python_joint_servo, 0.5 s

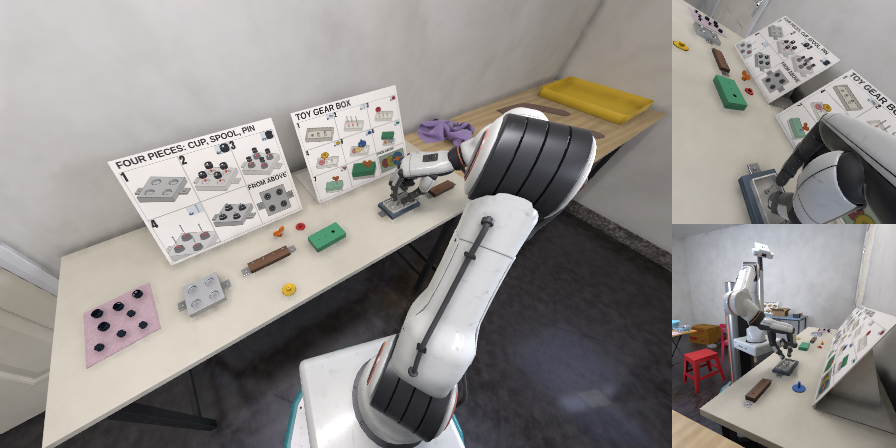R joints 44 25 94 22 94 -152, 552 -222 56, 16 17 -97, 48 85 23, 0, tips 21 51 177, 22 83 179, 9 62 105, -14 57 94, -30 56 85. Torso joints 358. Base. Head -15 49. Camera 16 136 622, 64 -17 -75, -25 -97 0
arm.servo_j([0.764, 0.442, 1.649, 0.380, 1.647, -2.654])
arm.gripper.move(0.000)
arm.move_thumb(0.021, 0.051, 0.177)
arm.move_index(0.022, 0.083, 0.179)
arm.move_middle(0.009, 0.062, 0.105)
arm.move_ring(-0.014, 0.057, 0.094)
arm.move_little(-0.030, 0.056, 0.085)
torso.move(0.358)
base.move(0.000, 0.000, 0.000)
head.move(-0.254, 0.850)

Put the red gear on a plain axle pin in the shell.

arm.servo_j([0.758, 0.402, 1.616, 0.334, 1.697, -2.611])
arm.move_index(0.023, 0.081, 0.178)
arm.move_ring(-0.014, 0.057, 0.093)
arm.move_little(-0.031, 0.056, 0.084)
